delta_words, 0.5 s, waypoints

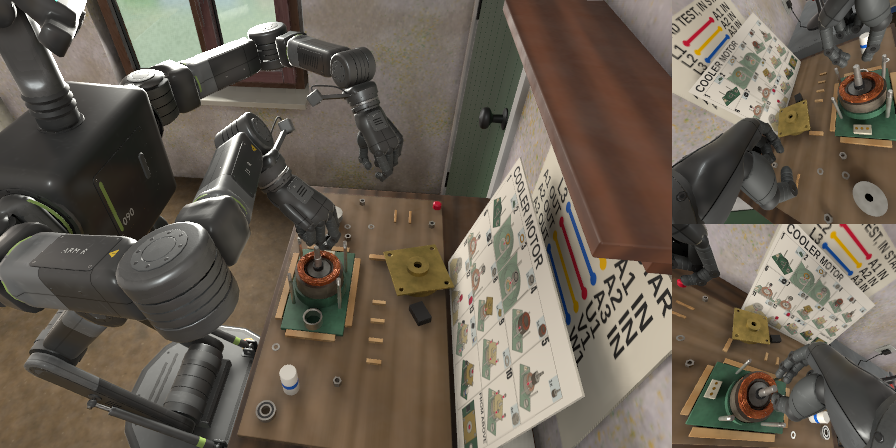R -57 578 548, -1 100 -1, 92 0 -40, 21, tips 15 29 124, 24 65 125, 6 65 125, -10 41 66, -21 39 59. L 63 579 735, 0 100 0, -53 0 85, 11, tips 17 -28 106, 17 -65 108, 6 -43 74, -10 -40 66, -21 -39 59. Base. Camera 744, -2 70 71, 100 3 0

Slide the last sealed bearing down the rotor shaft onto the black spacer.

R left 1 up 14 near 20 tipaway 0 open 18t500490500i500509500m500509500r500500500l501500500 L right 0 open 1t500500500i500500500m500500499r500500500l500500500 B500500500
